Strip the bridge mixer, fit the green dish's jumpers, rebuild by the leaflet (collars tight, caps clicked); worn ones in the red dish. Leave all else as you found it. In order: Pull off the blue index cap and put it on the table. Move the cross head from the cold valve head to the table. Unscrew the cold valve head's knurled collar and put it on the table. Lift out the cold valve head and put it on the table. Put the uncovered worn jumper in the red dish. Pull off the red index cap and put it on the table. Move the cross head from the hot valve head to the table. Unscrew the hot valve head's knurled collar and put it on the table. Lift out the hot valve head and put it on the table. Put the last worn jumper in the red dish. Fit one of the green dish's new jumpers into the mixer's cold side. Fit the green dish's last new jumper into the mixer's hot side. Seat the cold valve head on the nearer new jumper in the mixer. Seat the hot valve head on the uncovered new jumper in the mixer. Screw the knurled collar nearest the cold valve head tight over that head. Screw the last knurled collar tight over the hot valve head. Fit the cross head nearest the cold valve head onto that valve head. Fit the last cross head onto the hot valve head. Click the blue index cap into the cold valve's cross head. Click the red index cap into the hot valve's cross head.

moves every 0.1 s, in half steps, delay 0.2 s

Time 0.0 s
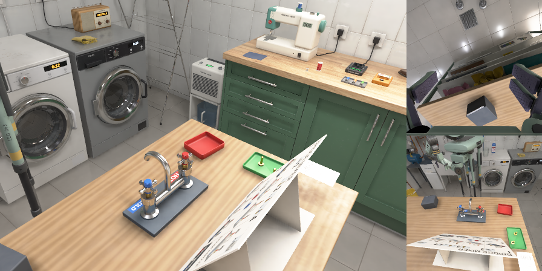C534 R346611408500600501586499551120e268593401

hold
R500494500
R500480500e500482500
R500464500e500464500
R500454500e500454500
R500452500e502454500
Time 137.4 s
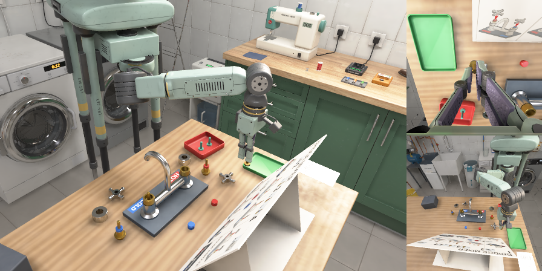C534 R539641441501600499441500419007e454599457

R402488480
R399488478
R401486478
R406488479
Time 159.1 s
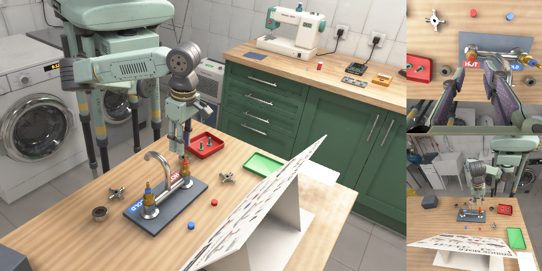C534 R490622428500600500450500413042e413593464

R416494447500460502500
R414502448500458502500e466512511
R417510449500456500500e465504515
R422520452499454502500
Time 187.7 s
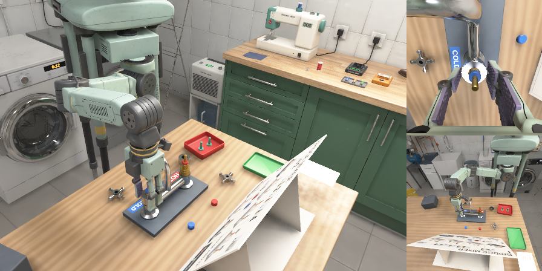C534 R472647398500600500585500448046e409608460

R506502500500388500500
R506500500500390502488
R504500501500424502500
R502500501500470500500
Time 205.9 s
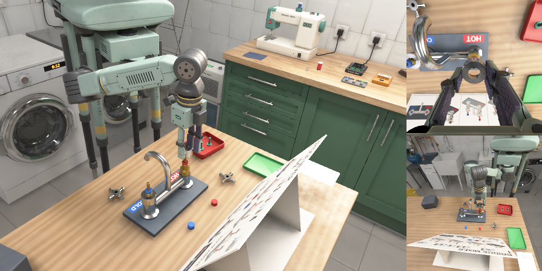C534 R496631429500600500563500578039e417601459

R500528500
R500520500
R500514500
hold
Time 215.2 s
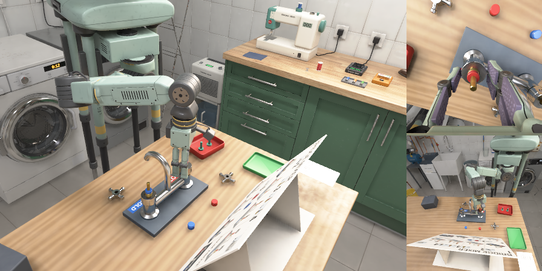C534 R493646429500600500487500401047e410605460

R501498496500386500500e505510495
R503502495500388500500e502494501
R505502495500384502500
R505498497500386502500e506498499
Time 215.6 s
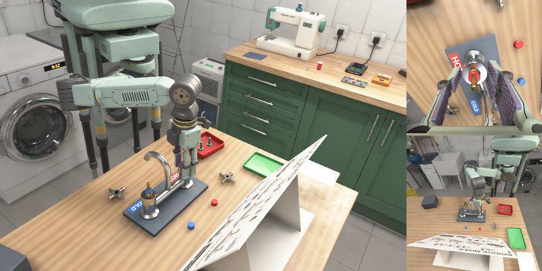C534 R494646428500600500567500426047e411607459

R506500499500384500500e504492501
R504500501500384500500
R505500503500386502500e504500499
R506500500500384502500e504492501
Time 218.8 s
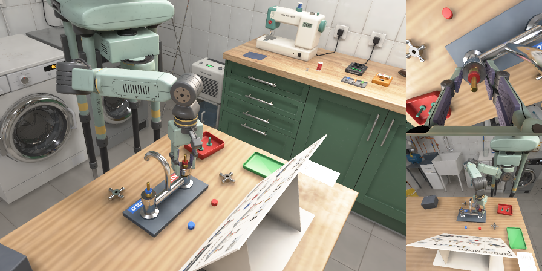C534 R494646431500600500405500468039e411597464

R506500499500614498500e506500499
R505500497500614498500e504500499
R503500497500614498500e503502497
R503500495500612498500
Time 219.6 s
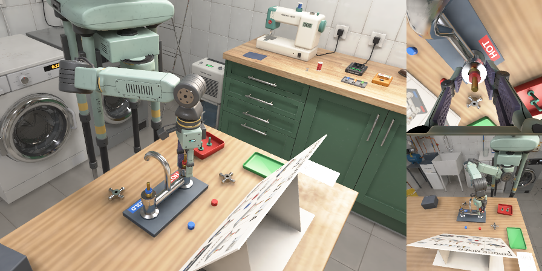C534 R496647430500600500480500598039e413595463

hold
hold
R500500500500500500510
R500500500500500500508
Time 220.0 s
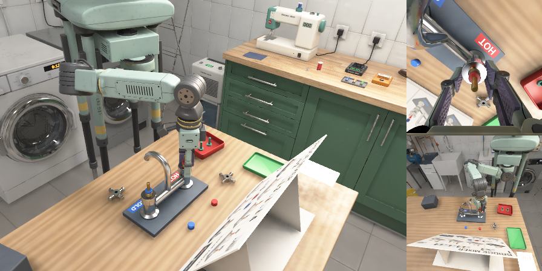C534 R496647430500600500491500600039e413597463

hold
hold
R498500500500474500500
R499500504500428500500
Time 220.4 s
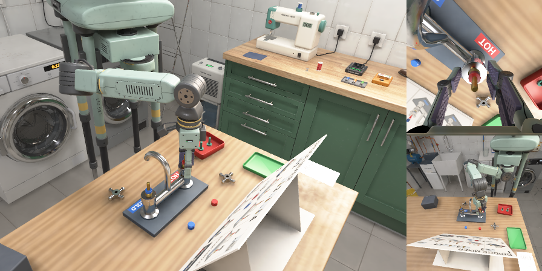C534 R496646430500600500491500600047e413597463

R497500505500396500500
R497500505500386502500
R497500503500384502500e499536488
R497500503500384502500
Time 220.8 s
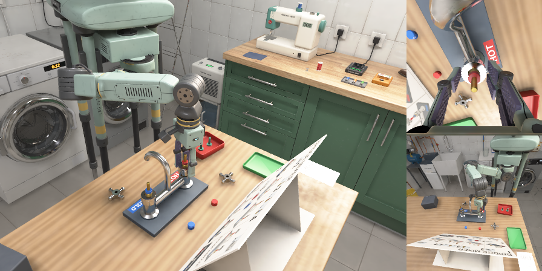C534 R496646430500600500440500580047e412600461

R494500501500388502500e495514497
R494500501500384500500e494500501
R494500500500384500500
R494502500500386502500e495496503
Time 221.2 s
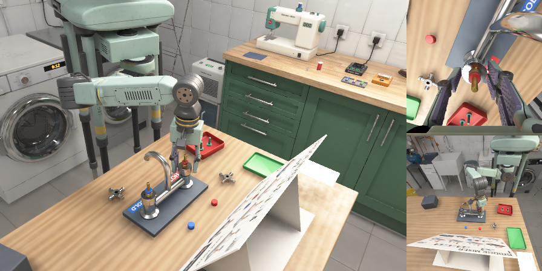C534 R495646431500600500400500506047e412606459

R495502497500384502500
R497498497500386502500e498502500
R497500495500386502500e499496502
R497500495500388502500
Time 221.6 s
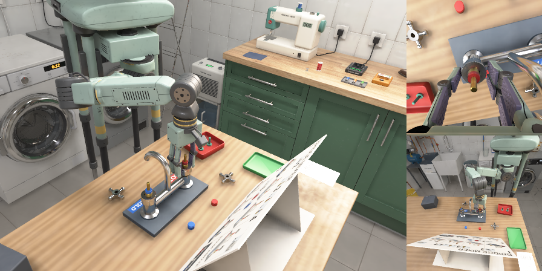C534 R494647430500600500431500428047e411606460

R499500494500386500500e500498500
R500500494500384500500e500492502
R500498494500386502500
R503500495500386502500e506496499
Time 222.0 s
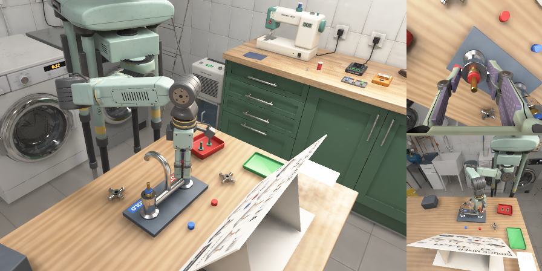C534 R493647429500600500509500400047e411606460

R505502495500386502500
R503500497500384500500e505504497
R506500499500384500500e504494501
R506498499500386502500
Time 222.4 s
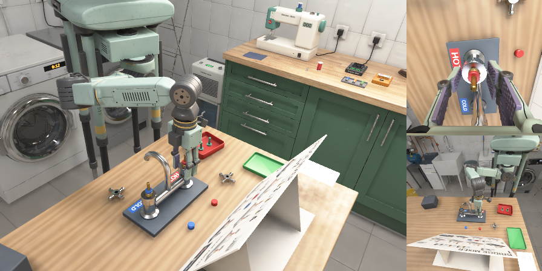C534 R494646428500600500581500442047e412606459

R506500500500386502500e509502496
R506502500500386502500e502494501
R504500501500386500500
R505500503500384500500
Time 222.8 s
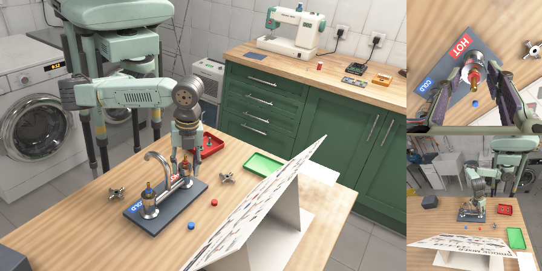C534 R495647428500600500597500523047e413606459

R503500503500410500487
R502500501500456500500
R500500500
hold
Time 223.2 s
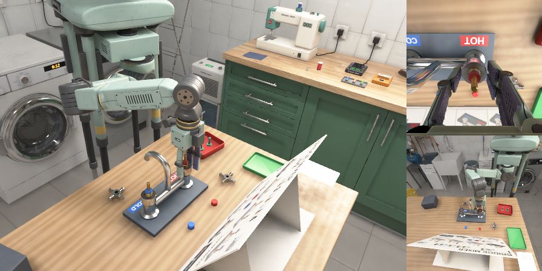C534 R496646429500600500558500582045e414609458

hold
hold
R498500500500526500495
R498500499500572500500
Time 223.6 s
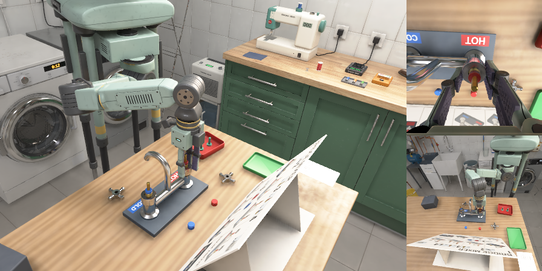C534 R496646428500600500557500582038e414609458

R495500497500602500500
R495500497500612500500
R494500500500614500500e493466514
R494500500500616498500
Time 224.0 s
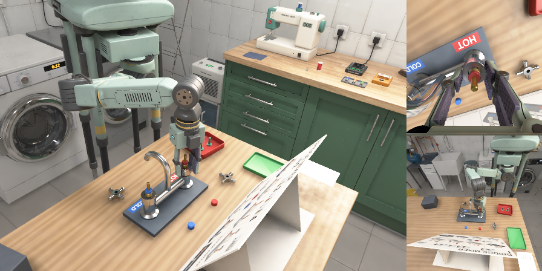C534 R495646428500600500595500530038e413605459

R494500501500614498500
R495500503500616498500
R495500503500612498500e495480512
R495500505500616498500e495492505
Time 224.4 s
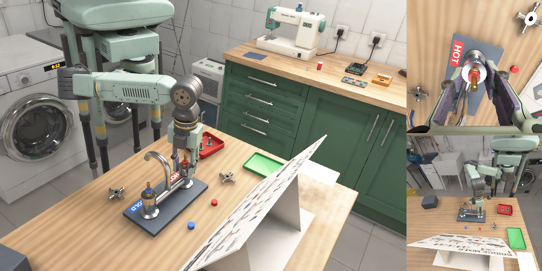C534 R494647428500600500590500456038e412600462

R497500505500616498500e494502501
R497500505500614498500e496504499
R500500506500612498500e497496503
R501500506500616498500e498500500
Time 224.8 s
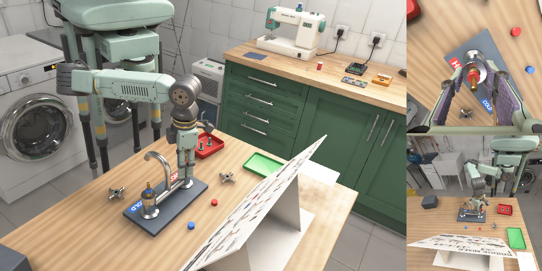C534 R493647429500600500526500403038e411597463

R501500506500618500500e500496502
R503500505500616500500e501504498
R503500503500616500500
R505500503498612499500e503502497
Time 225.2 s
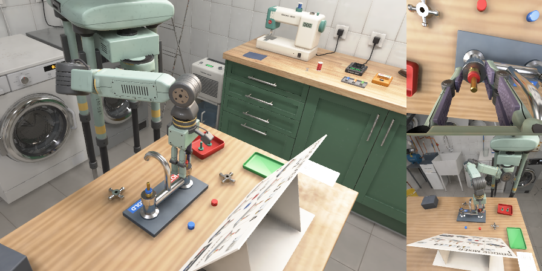C534 R494647430500600500443500418038e410597464

R505500503498616499500
R506500500500616498500e505508495
R506500499500614498500
R506500499500614498500e505504497
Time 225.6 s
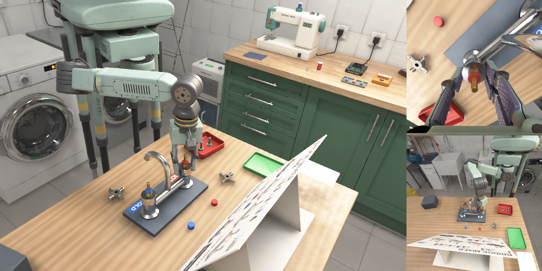C534 R495647431500600499401500489038e411596464

R505500497500614498500e505504497
R503500495500616498500e504500499
R503500495500614498500e501502498
R502500493500616498500
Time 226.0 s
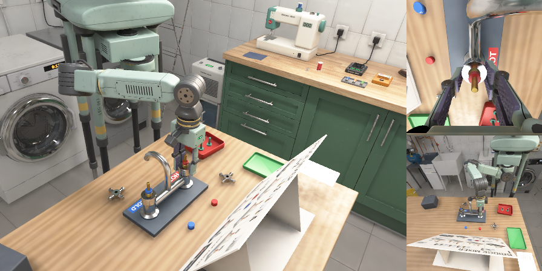C534 R496647430499600500434499575038e413597463

R501500496500590498500
R500500498498542499500
hold
R500500500498502500500
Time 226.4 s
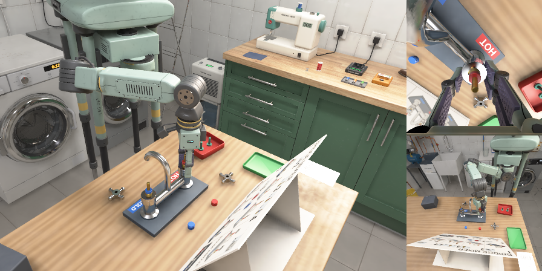C534 R496647430500600501489499599038e413595463

hold
hold
R500500500500500500510
R500500500500500500509
hold
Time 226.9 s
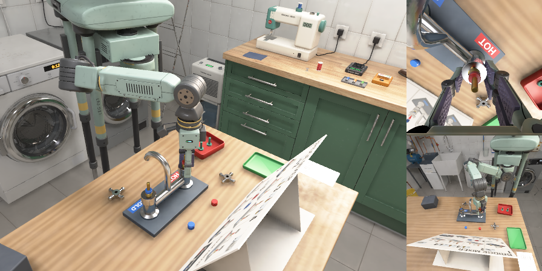C534 R496647430500600500491500600038e413594464

hold
R498500500500474500500
R499500502500430500500
R497500505500400500500e495536487
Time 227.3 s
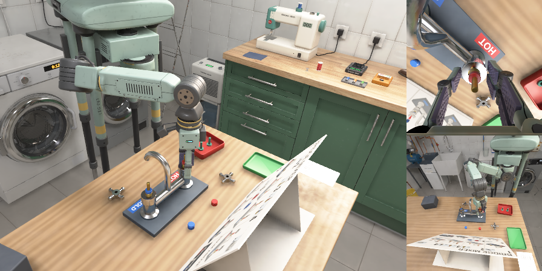C534 R496647430500600500491500600047e413594464

R498500507500386502500
R497500505500388502500
R497500503500388500500
R494502501500386500500
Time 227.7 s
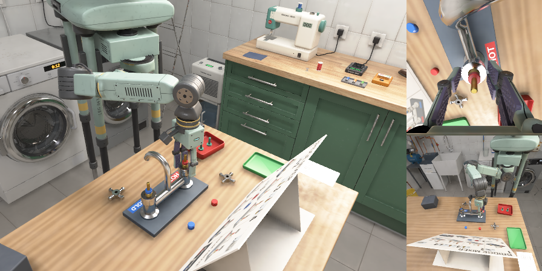C534 R496647430500600500432500573047e412600461

R494500500500386502500
R494500500500386502500e496502501
R496500499500388502500
R495500497500390500500e495494503
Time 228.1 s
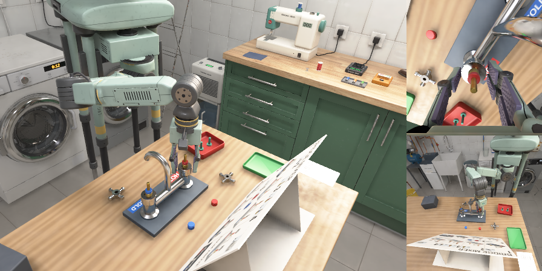C534 R495647431500600500400500497047e411606459

R497502497500386500500
R495500495500386502500e498506499
R497500495500386502500e500494502
R499500494500390502500
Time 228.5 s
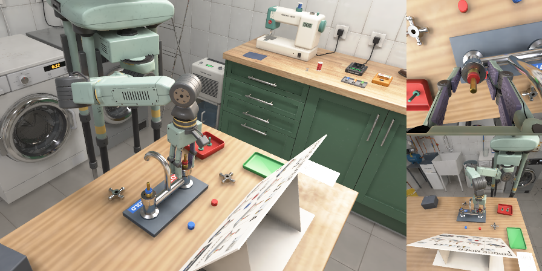C534 R494647430500600500435500424047e410606460

R501498496500386500500e502500500
R501500496500410500482e499488504
R499500496500458500500
R500500500
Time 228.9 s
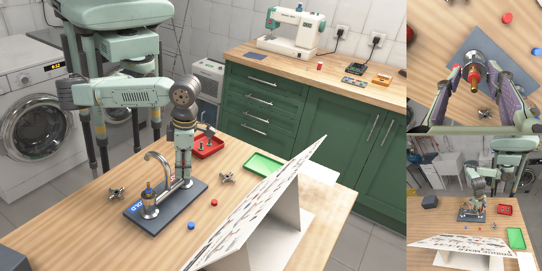C534 R493647429500600500515500401047e411606460

hold
hold
hold
hold
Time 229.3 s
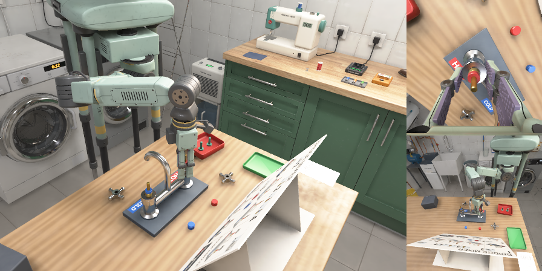C534 R493647429500600500533500406039e410605460

hold
hold
hold
R500500502500540500500
R499500504500580500500
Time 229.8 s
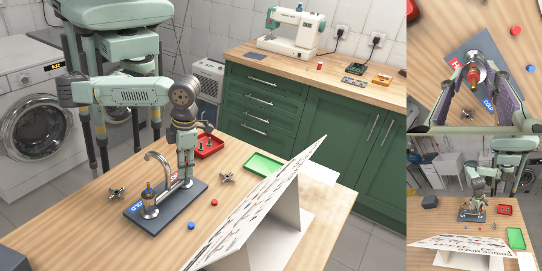C534 R493647429500600500533500406039e410605460

R501500504500596500500
R501500504500596500500
R503500503500596498500
R503500503498598499500e500486506
